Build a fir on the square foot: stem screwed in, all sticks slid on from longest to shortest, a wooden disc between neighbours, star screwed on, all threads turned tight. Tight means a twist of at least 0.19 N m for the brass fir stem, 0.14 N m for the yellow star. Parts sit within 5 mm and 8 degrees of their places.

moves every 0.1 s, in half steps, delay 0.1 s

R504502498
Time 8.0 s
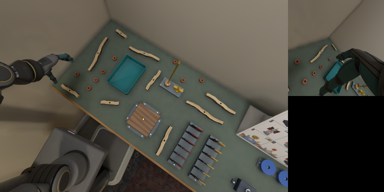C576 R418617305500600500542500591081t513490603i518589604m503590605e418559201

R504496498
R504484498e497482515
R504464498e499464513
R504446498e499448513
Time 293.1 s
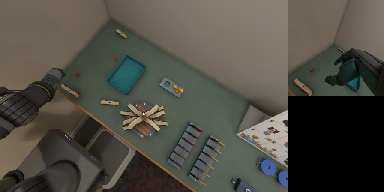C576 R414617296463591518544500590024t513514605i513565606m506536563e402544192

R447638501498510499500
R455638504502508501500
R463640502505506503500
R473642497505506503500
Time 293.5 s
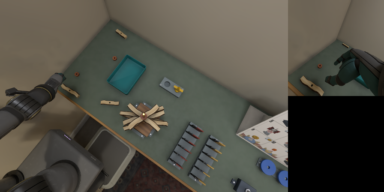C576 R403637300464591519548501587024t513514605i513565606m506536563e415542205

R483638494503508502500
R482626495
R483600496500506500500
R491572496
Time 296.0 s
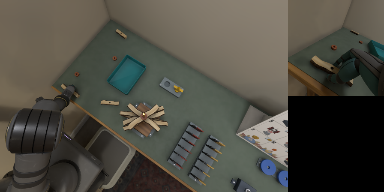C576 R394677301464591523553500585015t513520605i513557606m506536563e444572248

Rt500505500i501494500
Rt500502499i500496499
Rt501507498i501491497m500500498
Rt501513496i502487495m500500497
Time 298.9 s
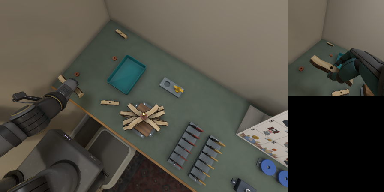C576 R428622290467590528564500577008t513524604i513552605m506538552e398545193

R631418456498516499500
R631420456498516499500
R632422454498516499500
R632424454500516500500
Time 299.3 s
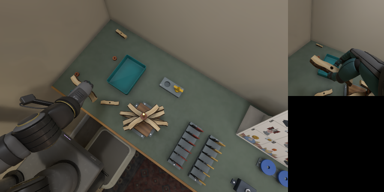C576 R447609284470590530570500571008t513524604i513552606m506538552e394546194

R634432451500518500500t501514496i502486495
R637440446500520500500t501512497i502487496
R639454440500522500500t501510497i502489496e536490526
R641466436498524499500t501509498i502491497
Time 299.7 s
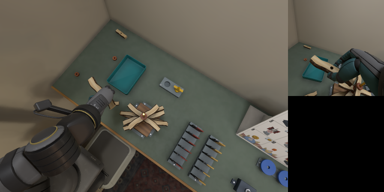C576 R467598276473590533577500564009t513524604i513552606m506538552e400544198

R640480431498526499500t501508498i501491497
R638492430500528500500t501508498i501492498m500500501
R628504430500526500500t501509498
R613512435500524500500t501511497i502490497
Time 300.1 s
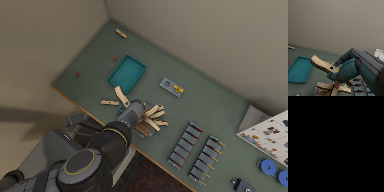C576 R489594266477590536585500553009t513523605i513552606m506538553e409542201

R587514449500520500500t501512497i502488496
R563514465500516500500t501510497i502489496
R537510479t501507498i501492497
Ri501492498
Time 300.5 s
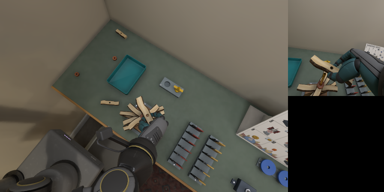C576 R502596259481590538590500544009t513523604i513552605m506538553e418541201

hold
hold
hold
hold
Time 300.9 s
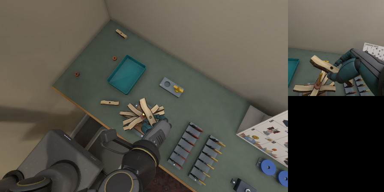C576 R503596258482590538590500543009t514523604i513552606m506538553e419541201

hold
R495502504
R486502510
R480504513
R477506514
R482510512
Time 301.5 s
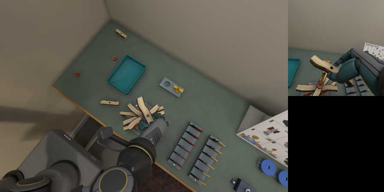C576 R501596259482590538590500543009t514523604i513552606m506538553e418541201

R487512509
R495514504
R499514502
R503516499
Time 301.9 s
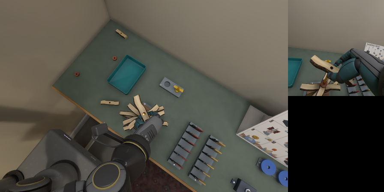C576 R498598260482590539590500543009t514523604i513552606m506538553e416541201

R503516499
hold
hold
hold
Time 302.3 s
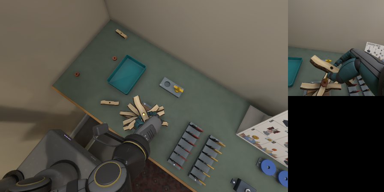C576 R498599260481590538590500543009t514523604i513552606m506538553e416541201

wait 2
R504508500
R504514500
R504520500
R503522499500500500500
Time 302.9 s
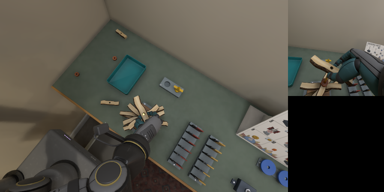C576 R498600260482590538590500543009t514523604i513552606m506538553e416541201

hold
hold
hold
Rt499508498
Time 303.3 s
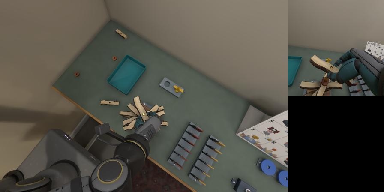C576 R498602260482591538590500543009t514523604i513552606m506538553e417541201

hold
hold
R504520500
R504538500
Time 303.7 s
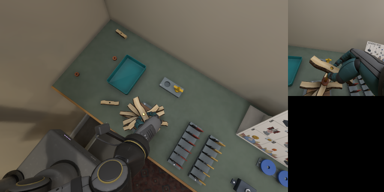C576 R498603260482591538590500543009t512523604i513552606m506538553e417541201

R504562500
R503576499t501507498
R503576499
R503568499
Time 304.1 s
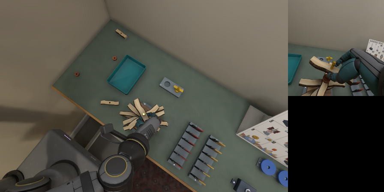C576 R498611261482590539590500543009t512523604i513552606m506538553e419541201

R503550499
R504534498t501506499i501494498
R504520498t500502500i500498500
Rt500499500i500501500
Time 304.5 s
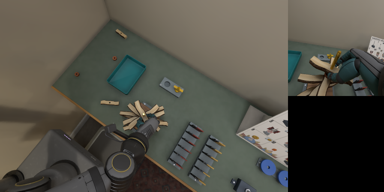C576 R498618260482591538590500543010t513523604i513552606m506538553e423541201

R503506499t500499500i500502500
Rt500498500i500502500
Rt500498500i500502500
Rt500494500i500507500m500500501
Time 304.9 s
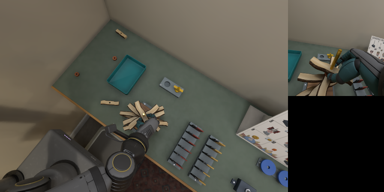C576 R498619260482591538590500543013t512521604i513555606m506538553e424541201

Rt500491500i500510500m500499504
Rt500494500m500499506
Rm500499506
Rm499500505
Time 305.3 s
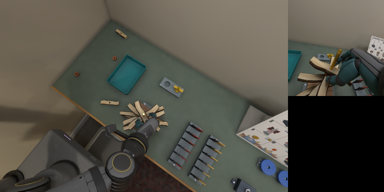C576 R498619260482591538590500543024t512514604i513564606m506536558e424541201

hold
Rm500500502
Rm500500501
Rm500500501
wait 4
R503506499
hold
hold
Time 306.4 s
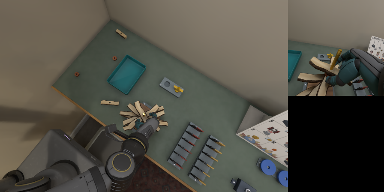C576 R498619260482591538590500543025t512513604i513565606m505536562e424541201

hold
hold
R505486492
R511468483
R518438469
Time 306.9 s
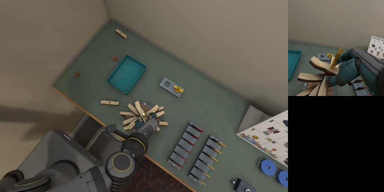C576 R498619260482591538590500543025t512513604i513565606m505536562e424541201

R523416460
R515392469500496500500
R501382491500492500500
R473406535500482500500e449502505
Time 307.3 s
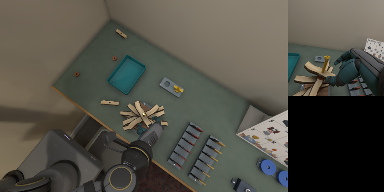C576 R501607255482590539590500543025t512514604i513565606m505536562e419541200

R448442574499472502500e460504507
R431488603499468502500
R430520617499468502500
R435548620500474500500
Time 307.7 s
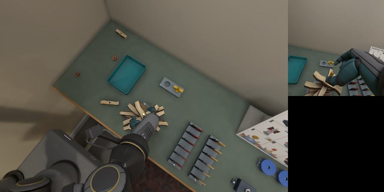C576 R494595263478591536585500553025t512514604i513565606m505536562e415541201

R446570617502480501500
R452584614502486501500
R456592612502488501500
R456594612500490500500
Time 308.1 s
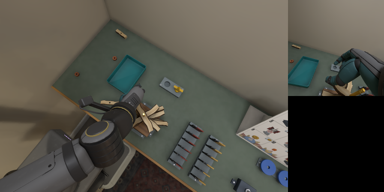C576 R485604282473591532577501563025t512514604i513565606m505536562e420541203

R457596611501490498500
R458596609501490498500
R458596609503490499500
R460596610503490499500
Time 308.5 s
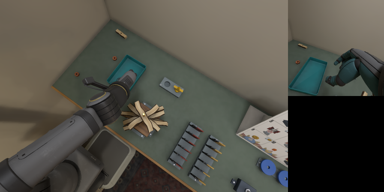C576 R478618299471591530574501568025t512514604i513565606m505536562e433544207

R459598612502490501500
R459600612500490500500
R457600611501490498500
R457600611501490498500
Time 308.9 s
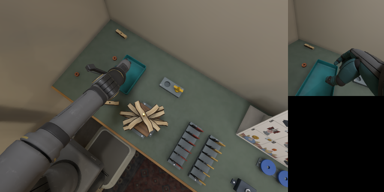C576 R471632317469590529570501572025t512514604i513565606m505536562e444550219

R458600609501490498500
R460602607501492498500
R461604601501492498500
R464602589
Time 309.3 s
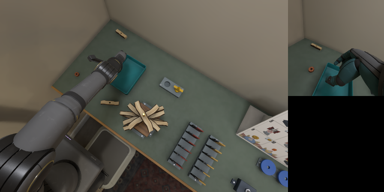C576 R464646334467590528566501575025t512514604i513565606m505536562e447561236

R470596573501496498500
R478578552
R487558535
R495536518
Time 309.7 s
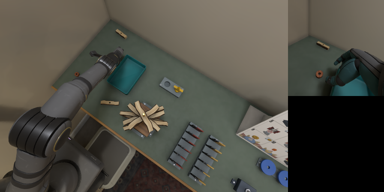C576 R459660347467591527564501577025t512514604i513565606m505536562e446574248

hold
hold
hold
hold
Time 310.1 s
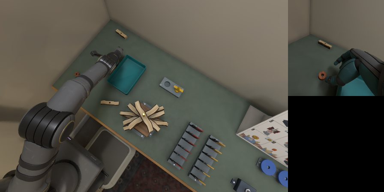C576 R458664350467591527564500577025t512514604i513565606m505536562e445578251

R503504495
hold
R498514499500502500500
R492532505500504500500
R484550511500506500500
R480562513500508500500
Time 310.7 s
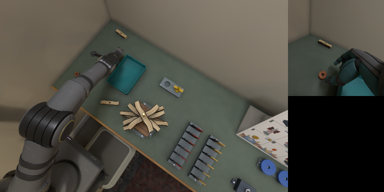C576 R457666350468591527564500577025t512514604i513565606m505536562e444579252

R481562511
R486556507
R493542503
hold
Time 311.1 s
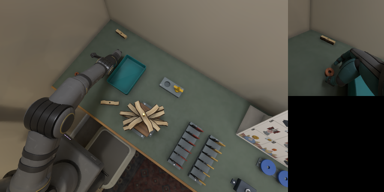C576 R454675352469591528567500574025t512514604i513565606m505536562e441585256

hold
hold
Rt501505500i500493499
hold
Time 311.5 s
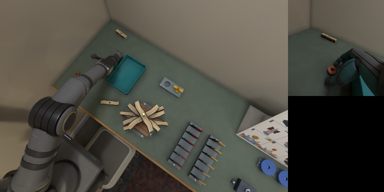C576 R454677353469591528567500574025t512514604i513565606m505536562e441587257

hold
Rt500504500i500495500
Rt500504500
Ri500496500
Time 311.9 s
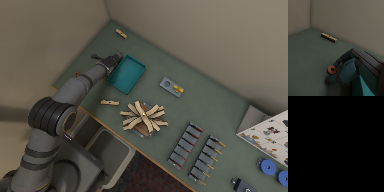C576 R453678353469591528567500574017t513517604i513558605m505536562e441587257

Rt499505500i500495500
Rt499505500
Rt499501500i500499500
Rt500504499i501496499m500500499
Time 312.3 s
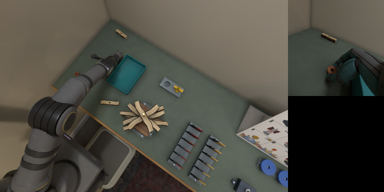C576 R453677353469591528567500574013t513520605i513554606m505536562e441587257

Rm500500498
Rt500506499i501495499m500500497
Ri500495499
Rm500500497
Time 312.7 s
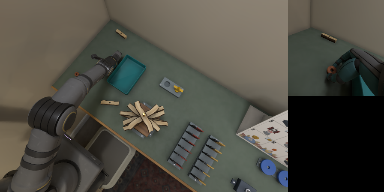C576 R453677353469591528567500574012t514520605i513554605m505537560e441587257

hold
hold
R504486493
R508464488
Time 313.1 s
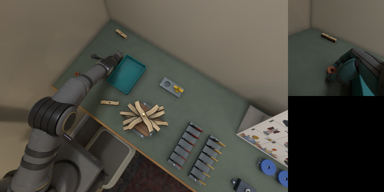C576 R453677353469591528567500574012t514521605i513554606m505537558e441587257

R518434476
R527412458
R537400438499498502500
R545396422499494502500
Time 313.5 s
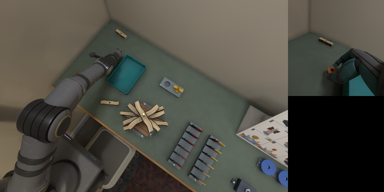C576 R456667349469591529567499574012t513521605i513554606m505537558e441580254

R551400409499490502500
R554402402499488502500
R554404397499486502500
R555404395500486500500
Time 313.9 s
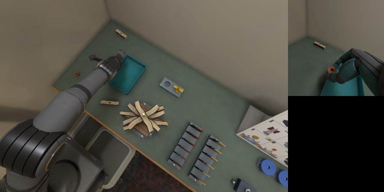C576 R463651336467591527564500577012t513521605i513554606m505537558e448566240

R554404394500484500500
R554404394500484500500
R553404396499484502500
R554406397499486502500
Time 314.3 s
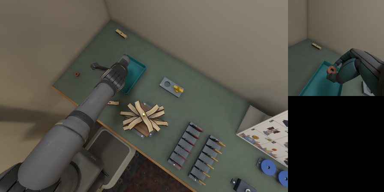C576 R471636321466591525558499581012t513521605i513554606m505537558e454557222

R554406397499486502500
R554406397499486502500
R554404397499484502500
R554404397499484502500
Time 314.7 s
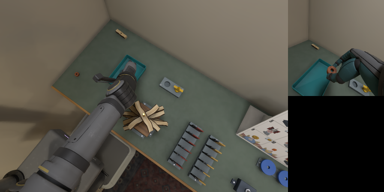C576 R479621305464591523552499585012t513521605i513554606m505537558e452551207

R554404397499484502500
R554404397499486502500
R554408397499484502500
R558412395499484502500
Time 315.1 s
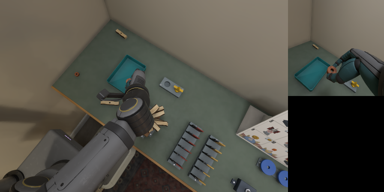C576 R486606289463591520546500589012t513521605i513554606m505537558e446547199

R564430389500480500500
R572450385500476500500
R572478392500474500500
R567498403499476502500
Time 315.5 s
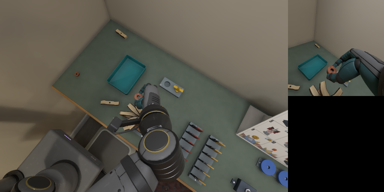C576 R495596273461591515536500593012t513521605i513554606m505537558e445547195

R555512426499480502500
R540514449499486502500
R526512471
R514508485500496500500
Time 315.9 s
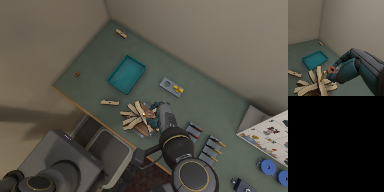C576 R503596261459591511527500596012t513521605i513554606m505537558e452551190

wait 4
R504500500
hold
hold
hold
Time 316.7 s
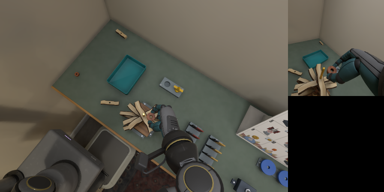C576 R504597260459591511526500597012t513521605i513554606m505537558e453552190

hold
R506498502
hold
hold
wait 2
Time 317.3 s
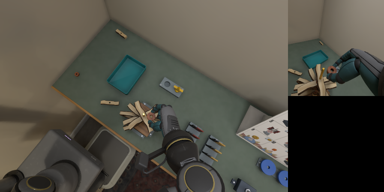C576 R504597260459591511526500597012t513521605i513554606m505537558e453552190

R495502504
R486502507
R476502511
R474506512
R479508510
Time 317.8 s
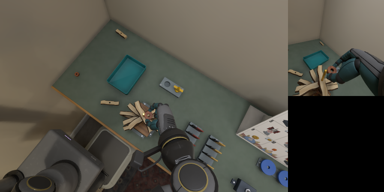C576 R501597261459591511526500597012t513521605i513554606m505537558e452551190

R487512509
R495512504
R501514503
R502514501
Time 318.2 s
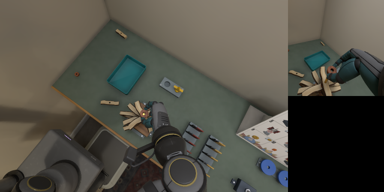C576 R498598262459591511526500597012t513521605i513554606m505537558e449550191

R504512500
R504510500
hold
hold
